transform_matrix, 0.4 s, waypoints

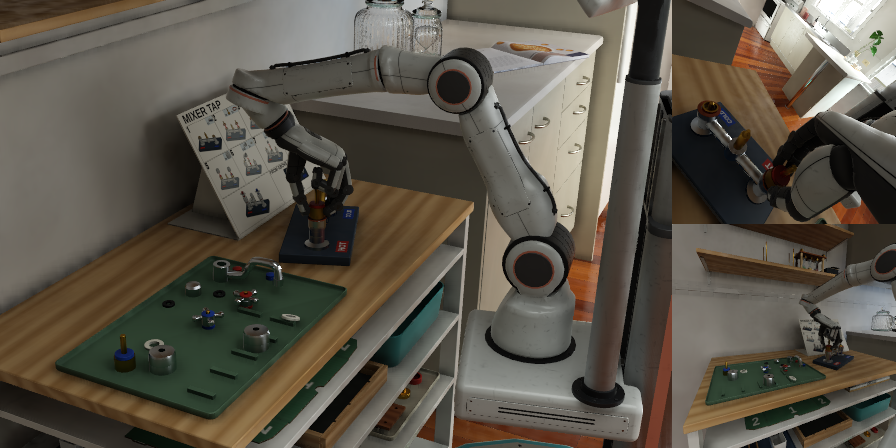R 516 -158 114, 0 0 -100, -92 -39 0, 25, tips 22 40 177, 34 88 178, 9 86 178, -15 60 80, -31 59 72. Base. Camera 107 1601 857, 19 -90 -40, -98 -21 1
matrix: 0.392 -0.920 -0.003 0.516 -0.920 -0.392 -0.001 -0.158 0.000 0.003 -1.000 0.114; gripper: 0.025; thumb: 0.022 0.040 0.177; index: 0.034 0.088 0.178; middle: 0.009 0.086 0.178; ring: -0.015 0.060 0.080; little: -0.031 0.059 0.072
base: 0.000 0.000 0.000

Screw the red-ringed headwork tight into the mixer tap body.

matrix: 0.408 -0.913 -0.005 0.516 -0.913 -0.408 -0.001 -0.159 -0.001 0.005 -1.000 0.114; gripper: 0.028; thumb: 0.022 0.039 0.177; index: 0.034 0.090 0.178; middle: 0.009 0.087 0.178; ring: -0.014 0.060 0.080; little: -0.030 0.059 0.072
